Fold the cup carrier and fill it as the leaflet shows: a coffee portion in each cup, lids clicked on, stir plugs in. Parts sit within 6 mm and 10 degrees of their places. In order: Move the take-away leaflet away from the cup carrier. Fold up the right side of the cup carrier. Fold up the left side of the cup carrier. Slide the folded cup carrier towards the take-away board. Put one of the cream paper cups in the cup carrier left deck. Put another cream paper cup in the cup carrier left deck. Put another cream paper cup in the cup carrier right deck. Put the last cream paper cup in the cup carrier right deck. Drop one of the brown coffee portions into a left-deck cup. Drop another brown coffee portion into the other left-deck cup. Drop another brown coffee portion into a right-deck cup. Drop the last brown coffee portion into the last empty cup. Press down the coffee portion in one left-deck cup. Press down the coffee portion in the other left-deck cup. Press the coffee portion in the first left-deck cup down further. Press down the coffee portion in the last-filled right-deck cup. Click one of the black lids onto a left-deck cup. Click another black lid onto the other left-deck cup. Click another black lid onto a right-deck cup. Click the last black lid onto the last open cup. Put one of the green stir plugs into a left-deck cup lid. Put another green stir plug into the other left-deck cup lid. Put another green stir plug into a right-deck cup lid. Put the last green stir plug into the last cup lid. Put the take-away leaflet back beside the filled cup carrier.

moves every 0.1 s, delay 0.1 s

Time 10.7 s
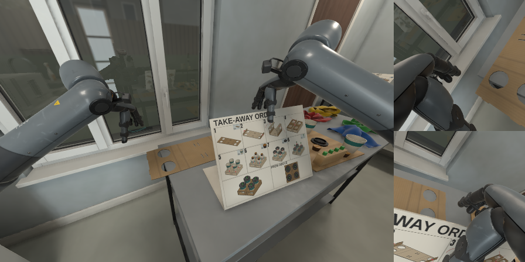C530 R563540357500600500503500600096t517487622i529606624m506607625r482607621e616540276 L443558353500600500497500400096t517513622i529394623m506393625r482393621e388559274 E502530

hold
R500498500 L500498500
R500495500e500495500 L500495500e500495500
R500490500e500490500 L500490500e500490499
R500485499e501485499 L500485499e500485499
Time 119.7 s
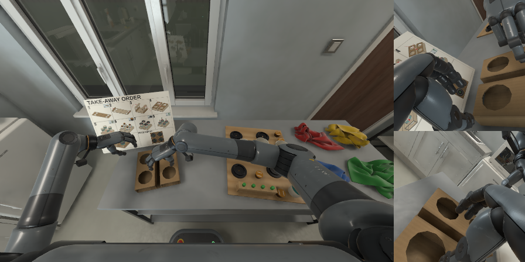C549 R462637318487599497403486478072t517502624i528590625m506591625r487540567e574585297 L421628338527595514431529434044t517483624i526423624m506423624r485423621e404606232 E500549

R491504489502500492500t500499500i500499500m500499500r500500499 L495494511498490502500
R496502495501500495500t500499500i500501500m500502500r500500501 L498497506499495502500
R499501498r500500501
hold
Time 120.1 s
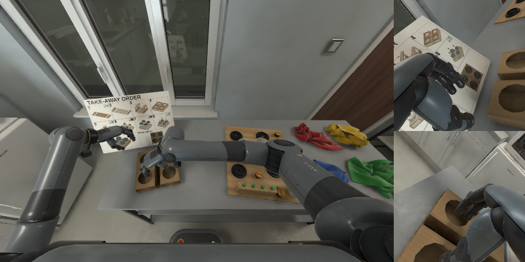C549 R458639313500600500402500478070t517503624i527589625m506590625r487540567e567584300 L419626343522597513441524423044t517483624i526423624m506423624r485423621e403605234 E500549

Ri500501500
hold
hold
R500499500
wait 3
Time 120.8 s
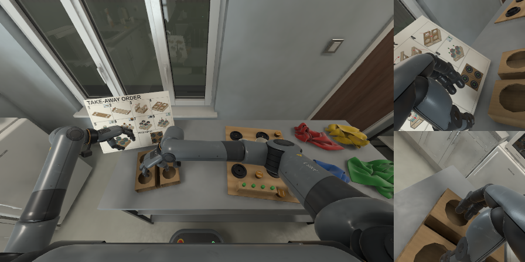C549 R458639313500600500402500478071t517503624i528590625m506590624r487540567e567584300 L419626343521597513440524423044t517483624i526423624m506423624r485423621e403605234 E500549

R498508499
R496517498
R497520498500501500500
R499517499
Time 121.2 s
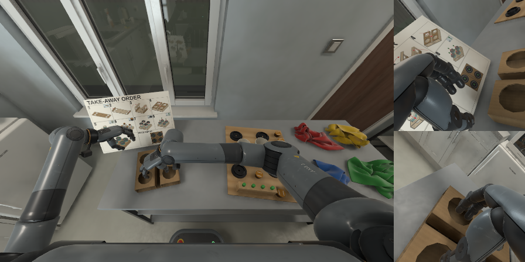C549 R457644313500600500402500478071t517503624i528590625m506590624r487540567e566585299 L419626343521597513440524423044t517483624i526423624m506423624r485423621e403605234 E500549

R500510500
hold
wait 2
Rt500503500i500495500m500494500
Rt500509500i499489500m500489500
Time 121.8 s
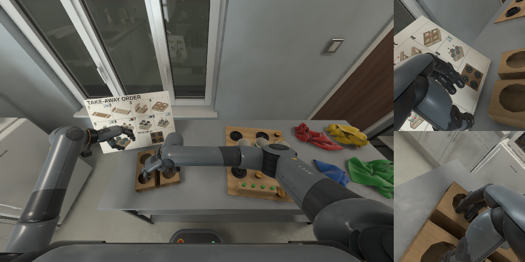C549 R457647313500600500402500479071t517503624i528590625m506590624r487540567e565587298 L419626343521597513440524423044t517483624i526423624m506423624r485423621e403605234 E500549

Rt500510500i499488500m500488500
Rt500509500i499490500m500494500
Rt500508500m500495500
Rt500500499i500499500m500498500
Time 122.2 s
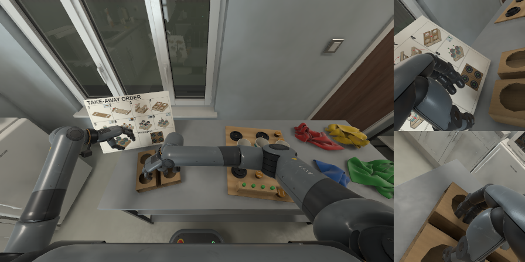C549 R457647313500600500402500479049t517513624i526578625m506579625r487540567e565587298 L419626343521597513440524423044t517483624i526423624m506423624r485423621e403605234 E500549

Rt500503499i500497499m500496499r500500498
Rt500508499i500495499m500495499r500500497
Rt501510499r500500497
Rt501512499i499493500m500493499r500500497
Rr500500497
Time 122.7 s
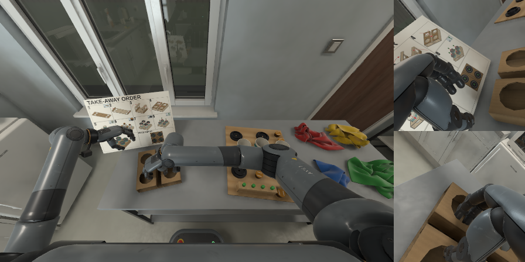C549 R457647313500600500402500479045t517514623i526575624m506576624r487540564e565587298 L419626343521597513440524423044t517483624i526423624m506423624r485423621e403605234 E500549

Rt501512499i499493499r500500497
Rr500500497
R508500500t501511499r500500497
R523500500500502500500e524497498
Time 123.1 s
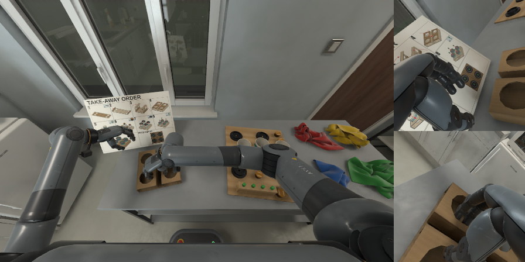C549 R457647313500600500402500479044t517514624i526574625m506575624r487540560e565587298 L419626343521597513440524423044t517483624i526423624m506423624r485423621e403605234 E500549

R537499500500504500500i500495499m500495499r500501498
R545499499500504500500t501511499
R549500500500504500500r500501499
R550501502500505500500t501512499r500501499
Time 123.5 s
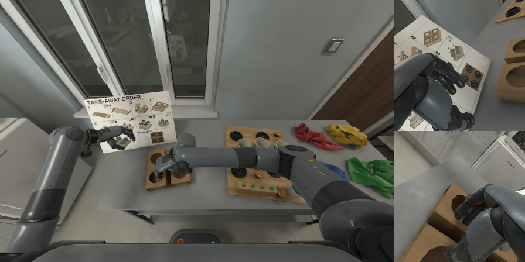C549 R471647313500600500401500483044t517514624i526574625m506575625r487541558e579586295 L419626343522597513440524423044t517483624i526423624m506423624r485423621e403605234 E500549

R548500506500505500500
R547500512499505500500
R544500520499505499500
R540501528500506499500
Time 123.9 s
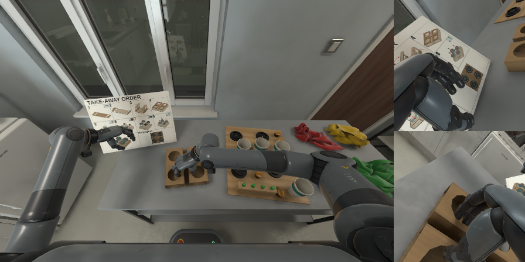C549 R495647317499600500400499492044t517514624i526575625m506575625r487542557e601581287 L419626343522597514440524423044t517483624i526423624m506423624r485423621e403605234 E500549

R533500535500506500500
R526500541500505500500
R520500545500505500500
R515500547500505499500t501510499r500501500
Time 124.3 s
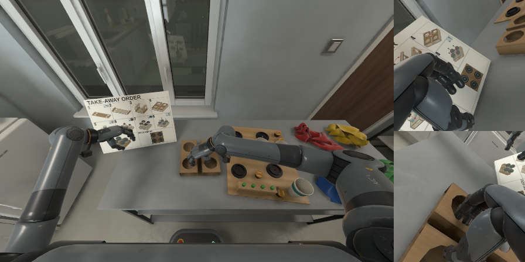C549 R509647333499600501400499500044t517514624i526575625m506575625r487542557e603577287 L419626343521597514440524423044t517483624i526423624m506423624r485423621e403605234 E500549

R511500548500505499500
R510500549500505500500e482497516
R509500544500504500500
R508500536501503500500t501511499
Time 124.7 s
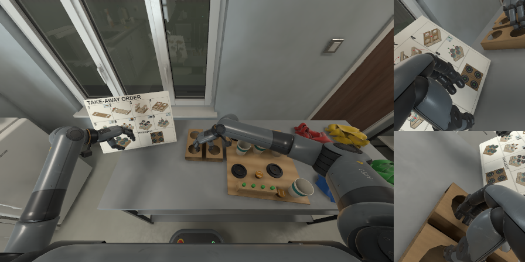C549 R514647354499600500400499508044t517514624i526575624m506575625r486543557e596576293 L419626343521597513440524423044t517483624i526423624m506423624r485423621e403605234 E500549

R505500523501502500500
R502500510
R501500502
hold
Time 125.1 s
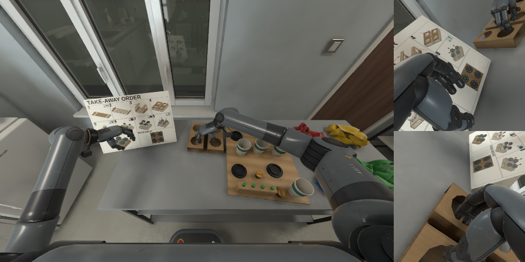C549 R515647363499600500400499510044t517514624i526575624m506575625r486543557e592576295 L419626343521597513440524423044t517483624i526423624m506423624r485423621e403605234 E500549

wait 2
R500499500t501509499i500496499m500496499
Rt500503500i500499500m500499500
R500499500t500499500i500501500m500501500
R500497500t500499500i500501500m500501500
R501487500t500498500i500502500m500502500
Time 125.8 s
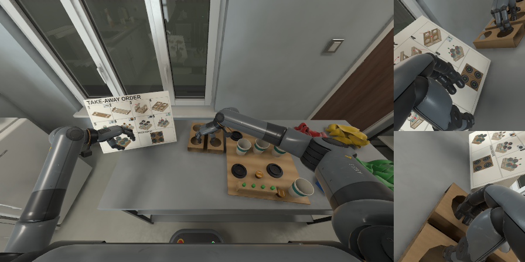C549 R516647363500600500401499510047t517513624i526576625m506576625r486543557e593576295 L419626343521597513440524423044t517483624i526423624m506423624r485423621e403605234 E500549

R503476499500501500500t500498500i500502500m500502500
R513470497500506500500t500495500i501507500m500507500r500499501
R524470494499511500500t500491500i501512500m500512500r500499505
R533478492499514500500t500487500i501515500m500515500r500498506e533482481
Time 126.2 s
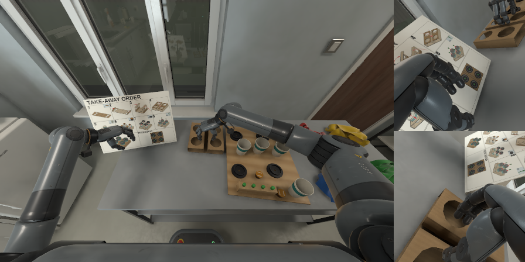C549 R518638362500600501401500514052t517510624i526579625m506580625r486543557e598572294 L419626343522597513440524423044t517483624i526423624m506423624r485423621e403605234 E500549

R538488491500516500500t500486500i501513500m500515500r500498506
R539493491500517500500t500491500i501510500r500499505
R538494492499516500500
R538493492499516500500r500500502
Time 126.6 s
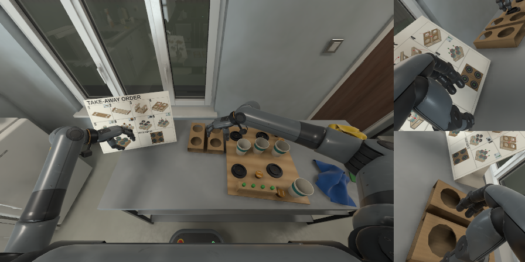C549 R536631358500600501408499540087t517494624i528598625m506598625r487540565e615564281 L419626343521597513440524423044t517483624i526423624m506423624r485423621e403605234 E500549

R539493491500517500500
R539493491500517500500r500500501
R539494491499516500500
R538494492499516499500
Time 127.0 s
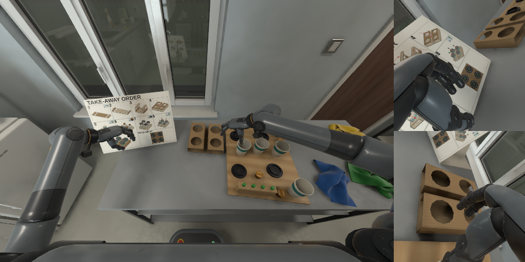C549 R553628355500600500421499562088t517494624i528599625m506599625r487540567e624557268 L419626343521597513440524423044t517483624i526423624m506423624r485423621e403605234 E500549

R535496493500516499500
R525506495500511500500
R514514497500505500500e502498495
R506511499500502500500
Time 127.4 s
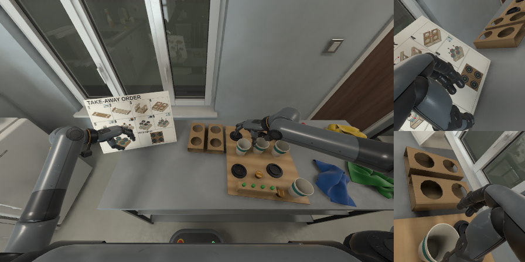C549 R566627352500600500434500575088t517494624i528599625m506599625r487540567e627553262 L419626343521597513440524423044t517483624i526423624m506423624r485423621e403605234 E500549

hold
hold
R500500499
hold
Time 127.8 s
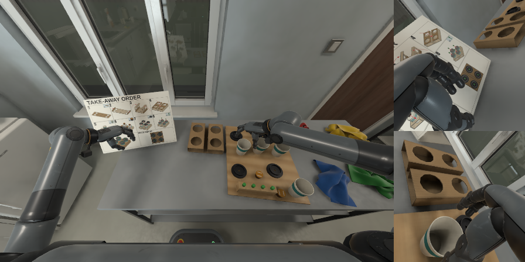C549 R567630352500600500436500577088t517494624i528599625m506599625r487540567e628553261 L419626343521597513440524423044t517483624i526423624m506423624r485423621e403605234 E500549

hold
R498511499t500505500i499494500m500495500
R497521498t500510500i499489500m500490500
R498524498t500510500i499489500m500489500
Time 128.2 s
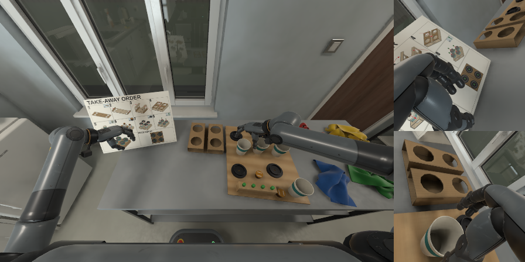C549 R567633351500600500436500577081t517497624i528595625m506596625r487540567e627556262 L419626343521597513440524423044t517483624i526423624m506423624r485423621e403605234 E500549

R500521499t500509500i499490500m500489500
R500512500t500508500i500495500m500495500
Rt500502500i500496500m500496500
Rt500499500i500499500
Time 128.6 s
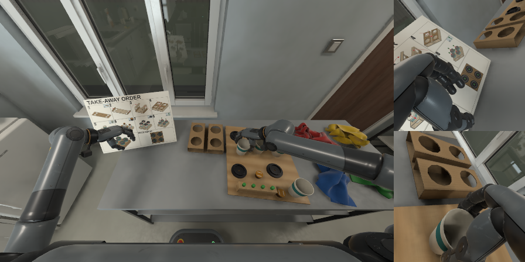C549 R566640351500600500436500577060t517507624i527584625m506585625r487540567e626559262 L419626343521597513440524423044t517483624i526423624m506423624r485423621e403605234 E500549

R499500499t500505500i500496500m500495499r500500498
Rt500512500i500494500m500494499r500500497
R500500500t500515499i500493499m500494498r500500497
Rt501515499i499492500m500492499r500500497
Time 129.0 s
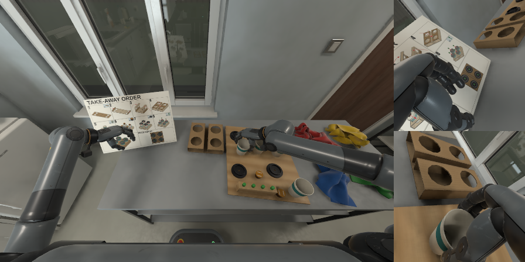C549 R566640351500600500436500577058t517508624i527582625m506583625r487540564e626559262 L419626343521597513440524423044t517483624i526423624m506423624r485423621e403605234 E500549

Rt501515499i499491500m500491499r500500497
R500498500t501513499i499492499r500500497
R499486501t501510499i500494499m500494499r500500497
R496473503t501506499i500497499m500496499r500500497
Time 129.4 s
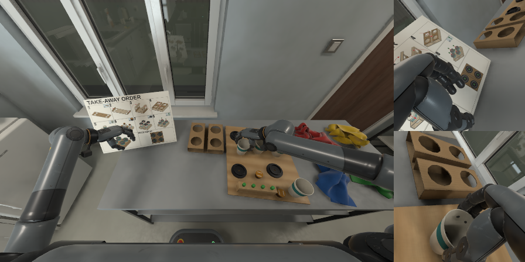C549 R566640351500600500436500577054t517510624i527580625m506581625r487540561e626559262 L419626343521597513440524423044t517483624i526423624m506423624r485423621e403605234 E500549

R486466509t501504500i500498500m500498500
R474468516499499499500t501502500i500499500m500499500r500501499
R463480522499498500500t500501500r500502500
R458493526500497500500t500501500i500499500m500499500r500501502
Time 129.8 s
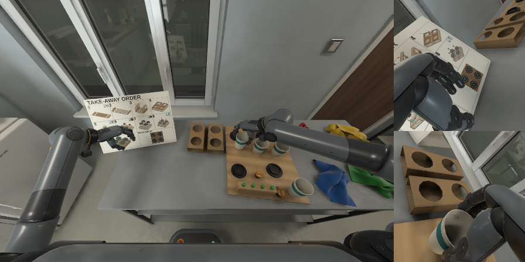C549 R558626356500600500435500576055t517509624i527580625m506581625r487541558e623558269 L419626343521597514440524423044t517483624i526423624m506423624r485423621e403605234 E500549

R456501528t500501500i500500501m500499500r500500503
R455502527500498500500t500501500m500500499r500499504e471517536
R455502526500498500500t500501500m500500499e468513535
R456502527501498500500i500499499r500499502e465512533
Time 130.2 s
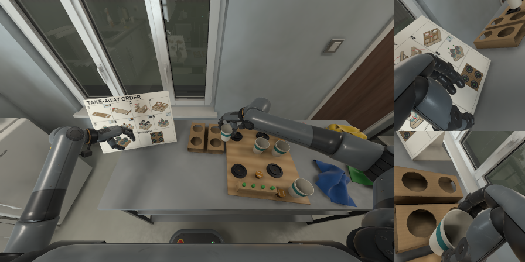C549 R541626366500600499433501574056t517508624i527581625m506581625r487541561e614565281 L419626343521597513440524423044t517483624i526423624m506423624r485423621e403605234 E500549

R456503527501498500500t500504500m500498500r500500501
R456503527501498500500t500506500i500498499r500500499
R456503527501498500500r500501498
R458502526501498500500t500506500i500497500m500496500r500500497
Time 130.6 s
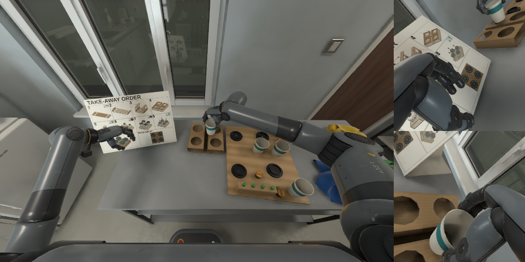C549 R521627378500600499430501572056t517508624i527581624m506581624r487541563e598569295 L419626343521597513440524423044t517483624i526423624m506423624r485423621e403605234 E500549

R465502521501498500500t500505500r500501498
R475501515t500504500m500497500
R488501508t500503500i500498500m500498500
Rr500499501
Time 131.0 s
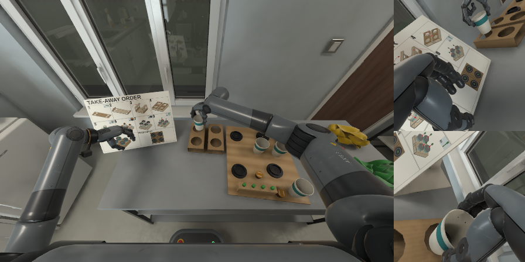C549 R506628387501600499428502570056t517508624i527581625m506581625r487542560e581570303 L419626343521597513441524423044t517483624i526423624m506423624r485423621e403605234 E500549

Rt500502500i500499500r500499502
Rr500499503
hold
Rt501502500r500500502
